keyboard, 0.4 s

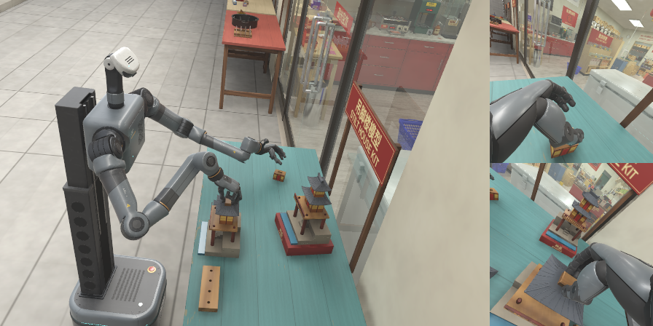R 50 1043 1293, 1 100 1, 100 -1 -2, 20, tips 17 27 124, 25 64 125, 6 65 124, -14 43 56. L 327 1147 1806, 76 61 -24, -31 1 -95, 47, tips 17 -15 123, 26 -78 124, 6 -78 125, -13 -40 67. Base. Camera 1273, 6 55 83, 99 -11 0

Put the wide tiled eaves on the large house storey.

R> f6 x15
